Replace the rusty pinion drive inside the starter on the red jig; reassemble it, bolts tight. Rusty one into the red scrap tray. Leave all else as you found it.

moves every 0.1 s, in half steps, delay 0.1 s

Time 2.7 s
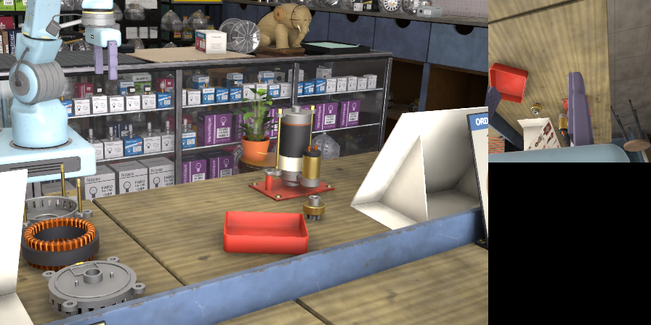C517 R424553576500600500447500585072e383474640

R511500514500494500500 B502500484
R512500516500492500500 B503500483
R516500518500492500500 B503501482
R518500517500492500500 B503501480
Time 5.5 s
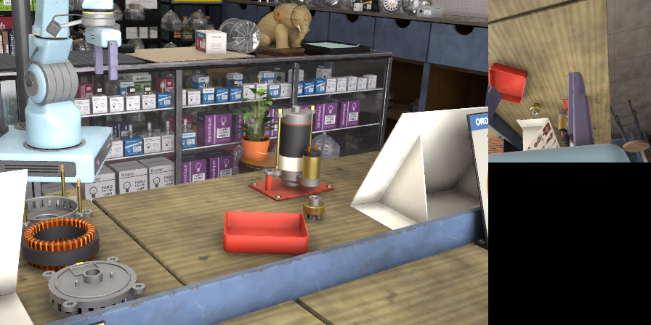C517 R423553576500600500447500585072e384472641

R514500512500494500500 B502501485
R511500511500494500500 B502501486
R510500510500494500500 B501501487
R510500510 B501501488
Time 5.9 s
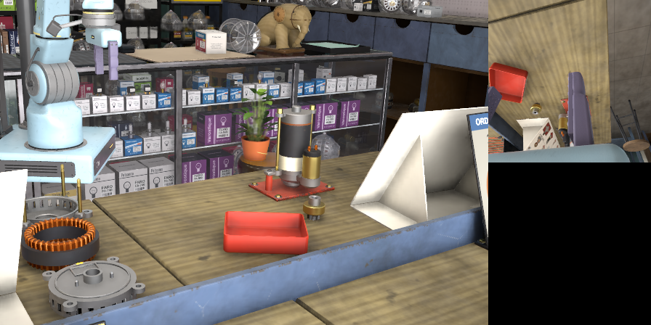C517 R424553576500600500447500585072e385472641

R509500508500496500500 B501501490
R509500505 B501501492
R505498506500498500500 B501500493
R502500503500498500500 B501500495
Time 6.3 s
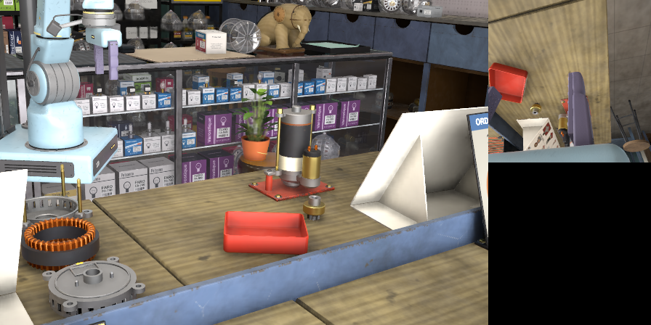C517 R424553576500600500447500585072e385472641

R504500502 B500501496
hold
R501500502
hold
